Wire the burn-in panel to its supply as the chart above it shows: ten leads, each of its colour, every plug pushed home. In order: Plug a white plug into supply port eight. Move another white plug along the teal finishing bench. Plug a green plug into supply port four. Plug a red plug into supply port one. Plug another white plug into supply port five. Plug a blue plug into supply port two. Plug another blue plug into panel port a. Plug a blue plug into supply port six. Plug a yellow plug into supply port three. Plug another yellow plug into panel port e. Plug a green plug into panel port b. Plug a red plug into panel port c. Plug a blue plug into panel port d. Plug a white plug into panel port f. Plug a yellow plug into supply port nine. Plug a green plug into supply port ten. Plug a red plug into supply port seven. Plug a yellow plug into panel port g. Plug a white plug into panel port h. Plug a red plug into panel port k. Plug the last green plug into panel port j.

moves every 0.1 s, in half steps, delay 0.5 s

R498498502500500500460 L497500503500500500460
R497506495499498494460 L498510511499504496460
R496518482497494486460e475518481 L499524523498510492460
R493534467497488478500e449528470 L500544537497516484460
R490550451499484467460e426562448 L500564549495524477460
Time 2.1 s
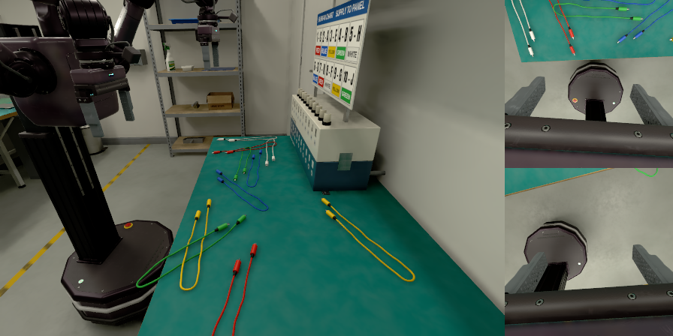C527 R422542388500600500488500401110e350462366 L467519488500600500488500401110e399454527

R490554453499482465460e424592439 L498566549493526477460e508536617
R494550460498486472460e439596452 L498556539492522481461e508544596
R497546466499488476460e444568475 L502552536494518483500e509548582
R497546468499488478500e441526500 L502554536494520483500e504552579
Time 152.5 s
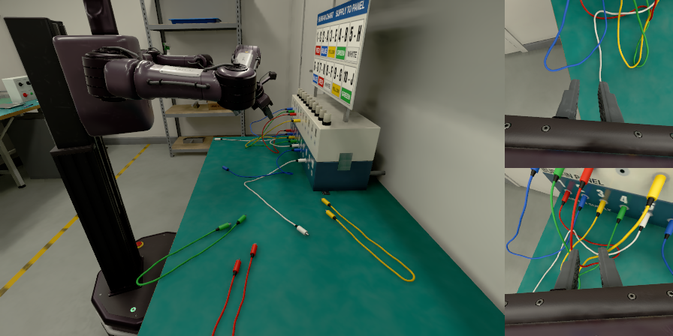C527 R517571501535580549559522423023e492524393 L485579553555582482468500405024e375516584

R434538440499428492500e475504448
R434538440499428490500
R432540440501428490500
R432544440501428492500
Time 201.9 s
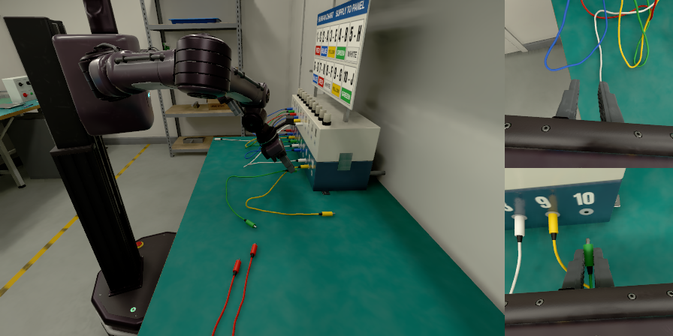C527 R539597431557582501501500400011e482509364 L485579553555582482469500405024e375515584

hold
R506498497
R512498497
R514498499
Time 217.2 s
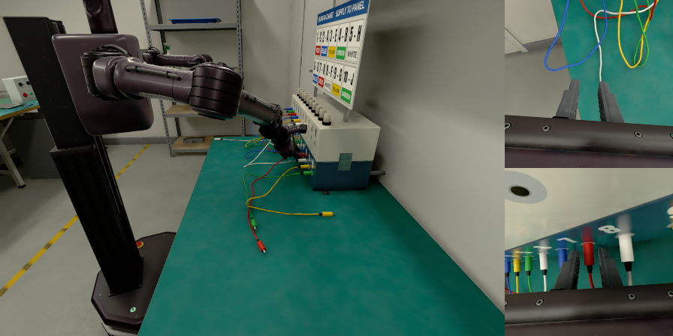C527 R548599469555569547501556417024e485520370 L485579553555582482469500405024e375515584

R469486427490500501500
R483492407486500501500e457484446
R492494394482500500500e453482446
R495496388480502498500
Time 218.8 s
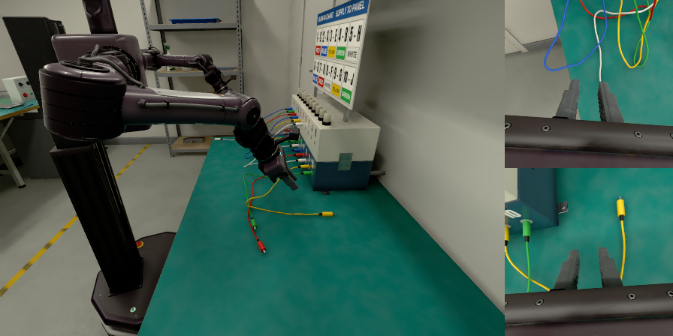C527 R534592396557581514499517402024e444516333 L485579553555582482469500405024e375515584

R528524501494500499500e537498527
R506518499
hold
hold
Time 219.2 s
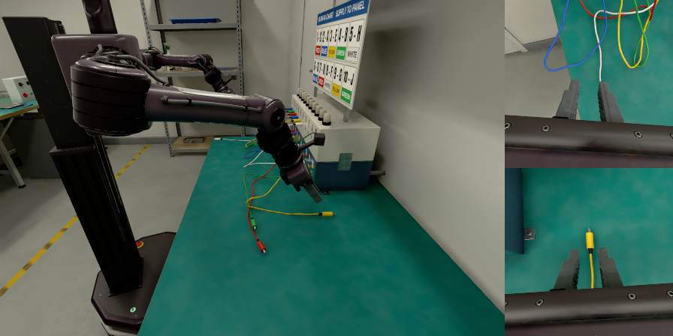C527 R549595389557582503498504400024e454515337 L485579553554582482469500405024e375515584

hold
hold
hold
R498496502
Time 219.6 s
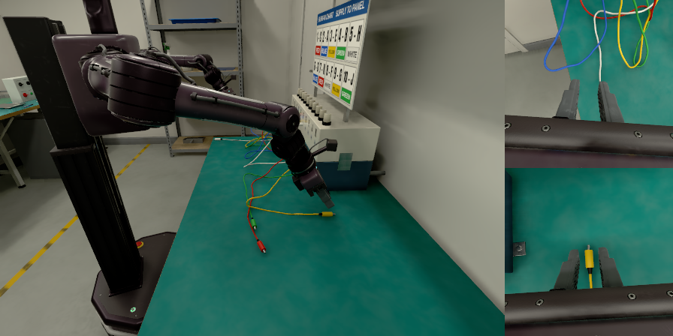C527 R555600389557582499498500400024e463514343 L485579553555582482469500405024e375515584

hold
R498498502
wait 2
R496512500
R496524500
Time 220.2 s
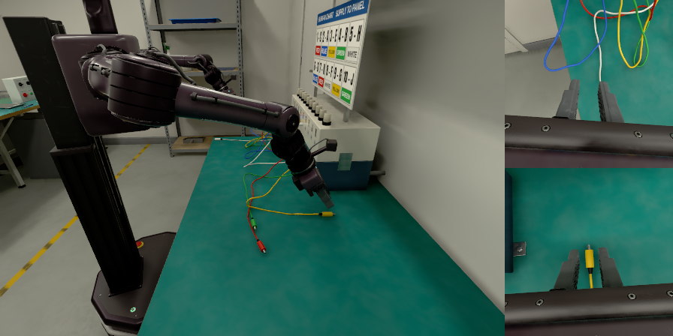C527 R555599389557582499498500400024e463514343 L485579553555582482469500405024e375515584

R496530500500502500500
R498530500
R498528500
R498524498
R496514498
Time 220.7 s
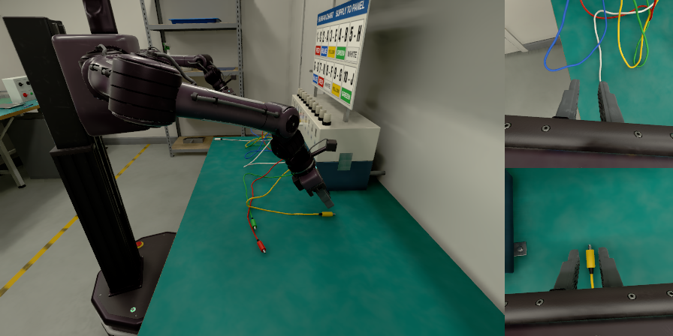C527 R555601390557582499498500400024e463515343 L485579553555582482469500405024e375515584

hold
hold
R498498500500500498476
hold
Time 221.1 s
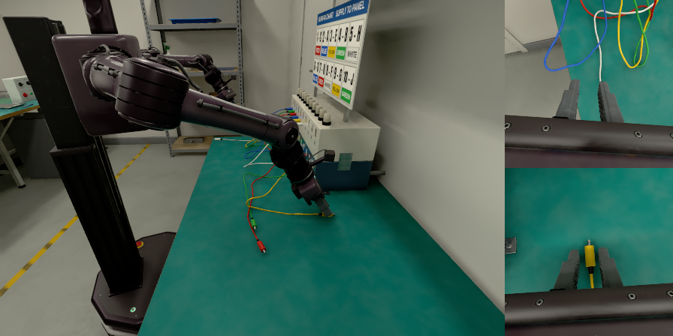C527 R555607390557582498497500400024e465516345 L485579553555582482469500405024e375515584

R498498500500500500500
hold
hold
hold
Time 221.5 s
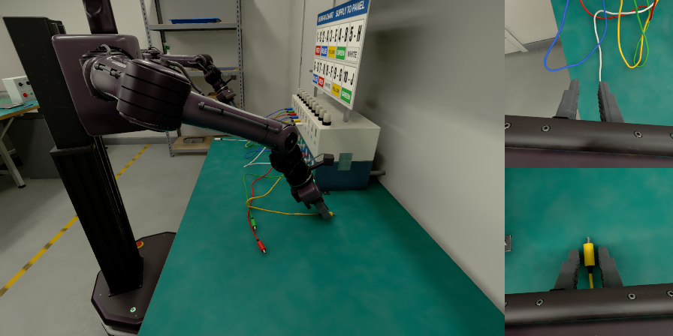C527 R555609390557582498497500400024e465517345 L485579553555582482469500405024e375515584

hold
hold
hold
R498480500
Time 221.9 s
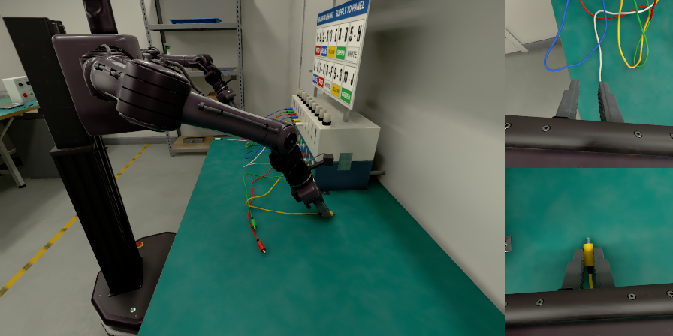C527 R555609390558582498497500400012e465517345 L485579553555582482469500405024e375515584

R496458504
R495442515502500500500
R495432529504500500500
R489426551506500499500e511480507
R480426564508498501500
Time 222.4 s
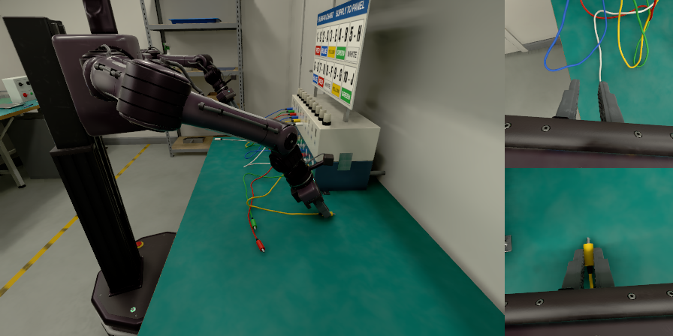C527 R555609390558582498497500400011e465517345 L485579553555582482469500405024e375515584

R461428552510498501500
R437432532510500499500
R417440516510500499500
R413450514510498501500
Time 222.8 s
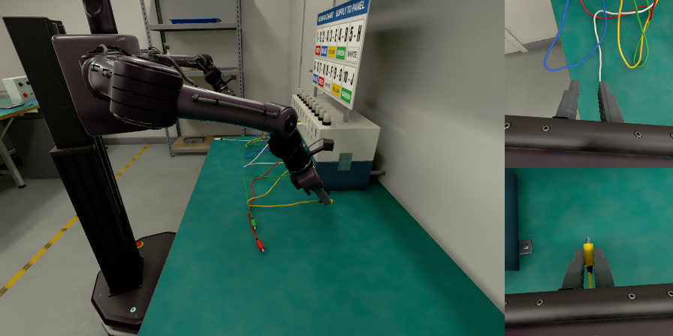C527 R555598393558582500497502400011e463515343 L485579553555582482469500405024e375515584

R440464546510498501500
R476474585508500501500
R500480606508500501500e578472555
R507484612508498499500e576468563
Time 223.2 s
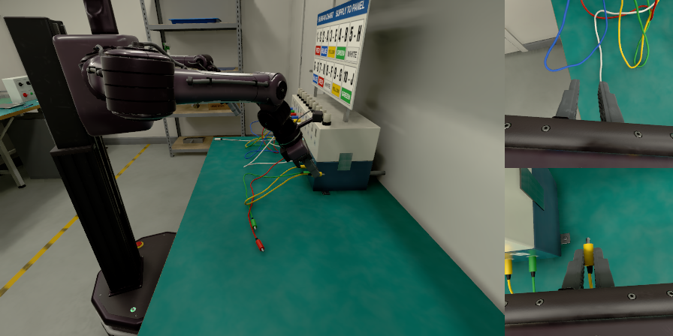C527 R544581405558581507498509400011e457512339 L485579553555582482469500405024e375516584

R504482610510498499500e568472566
R502480606510498499500e565480572
R504482606510498499500e559482577
R508484606510498499500e554482581
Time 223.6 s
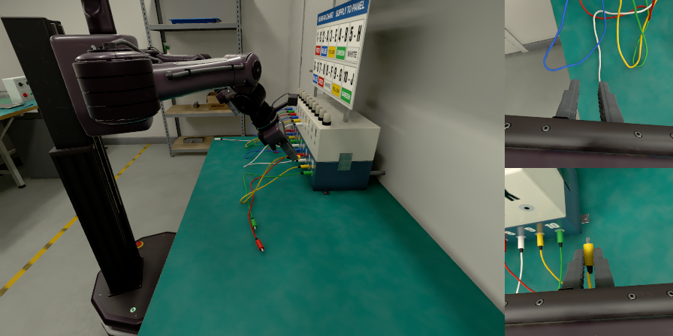C527 R534573417558581513499516401011e464509344 L485579553555582482469500405024e375515584

R508484602508500499500e548496580
R507486594508500499500e543520576
R511496575508498499500e532528559
R515506553506498499500
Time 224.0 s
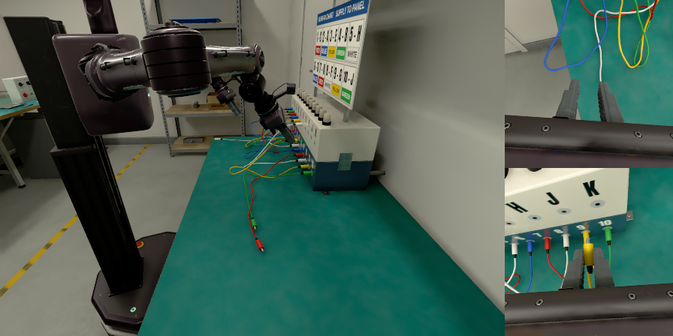C527 R535570439558580518500522402011e475505355 L485579553555582482469500405024e375515584

R521516526
R523522506
R516516498
hold
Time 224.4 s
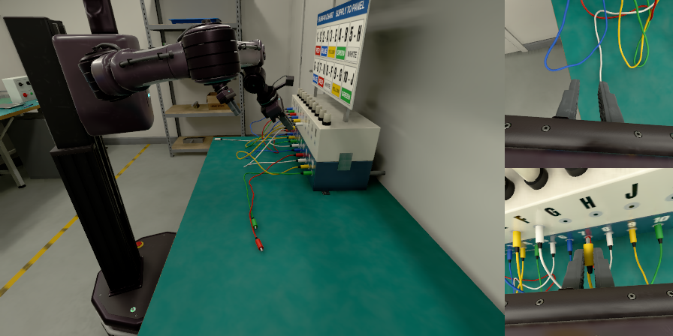C527 R537567464558578524500529404011e487506375 L485579553555582482469500405024e375515584

hold
hold
hold
hold
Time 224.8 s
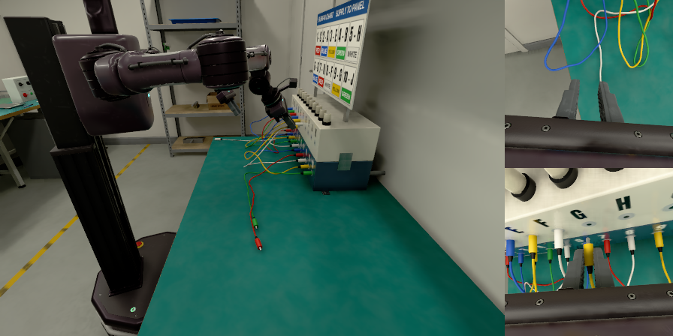C527 R542570469558578525501530405011e488508379 L485579553555582482469500405024e375515584

R499498494
hold
hold
hold
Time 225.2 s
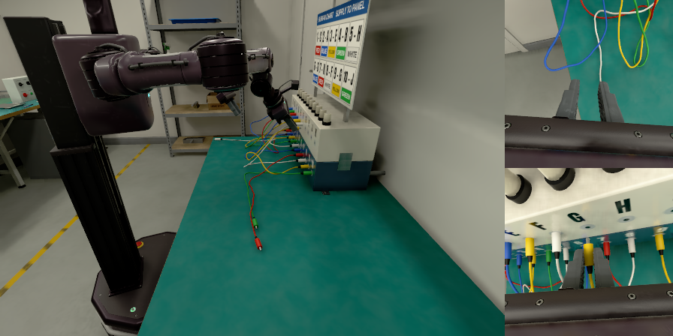C527 R542571469558578526501531405011e489508378 L485579553555582482469500405024e375515584

hold
hold
R502498500
R508498499
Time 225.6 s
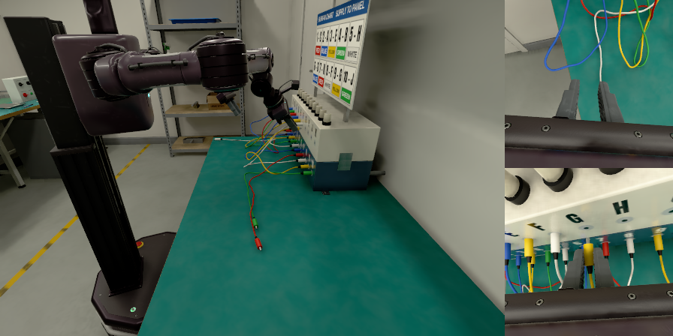C527 R542571469558578526501531405011e488508378 L485579553555582482469500405024e375515584

R512498499
R514498499
R516498498
R516498498
R516496498
R518496498
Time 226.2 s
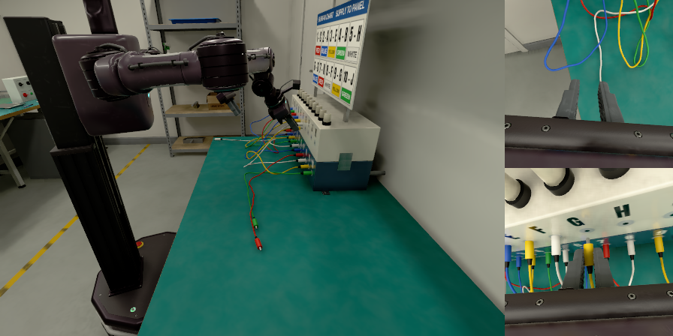C527 R544571469558578525501530405011e489509378 L485579553555582482469500405024e375515584

R520496498
R520496498
R520496498
R510496499
